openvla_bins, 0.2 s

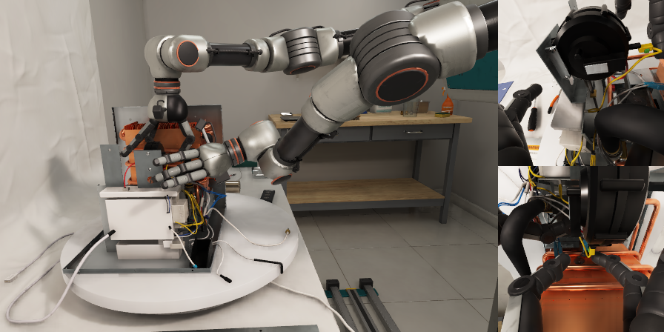R -191 -27 801, -3 95 30, -100 -1 -6, 26, tips 0 -23 145, 23 101 130, 0 21 147, -23 103 129. L -183 28 722, -92 37 -11, -8 10 99, 100, tips 0 59 145, 23 -103 129, 0 -58 147, -23 -102 130. Base. Camera 475, -3 -97 -26

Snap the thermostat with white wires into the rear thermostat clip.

128 128 128 128 128 128 52 128 128 128 128 128 128 128 128 128 128 128 128 128 128 128 128 128 128 201 128 128 128 128 128 128 128 128 128 128 128 128 128 128 128
